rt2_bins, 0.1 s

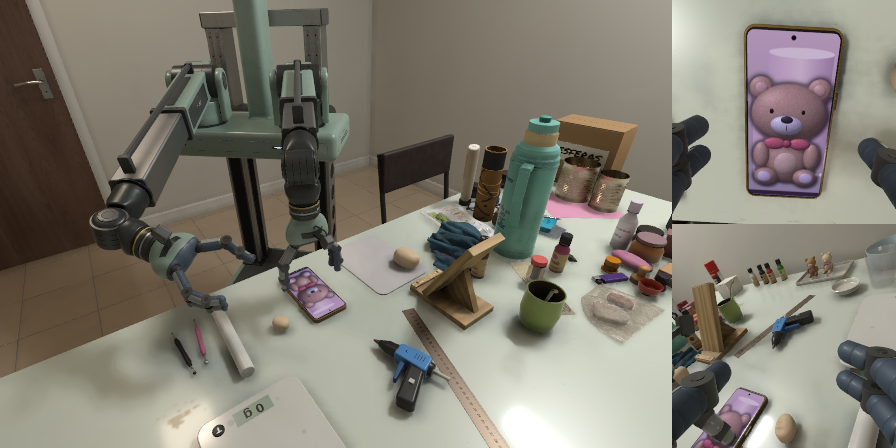R 737 226 154, 12 96 -26, 92 -20 -33, 76, tips 0 -47 146, 12 46 147, -12 46 147. L 585 321 59, -1 1 -100, 71 -71 -2, 106, tips 0 62 145, 12 -61 147, -12 -61 147. Camera 1184 501 546, -85 -17 -51, -18 98 -3

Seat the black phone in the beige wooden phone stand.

0 128 128 128 128 128 128 147 128 128 128 128 127 128 128 127 128 128 128 122 128 128 128 39 128 128 128 128 128 128 128 128 128
